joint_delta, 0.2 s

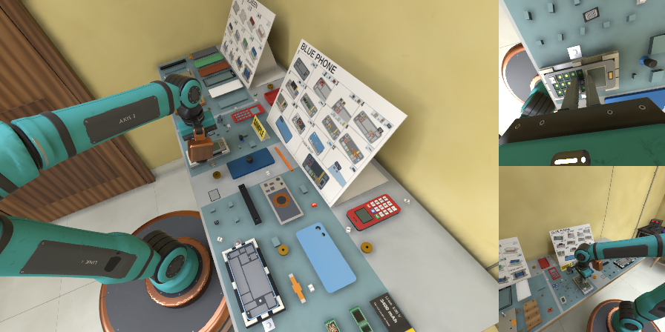R joints -59 -22 132 0 70 126, 240 301 43, 0 0 -100, 92 39 0, 13. Camera 496 -282 646, -13 62 -77, 99 2 -15

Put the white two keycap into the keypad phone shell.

R501498495500507499500
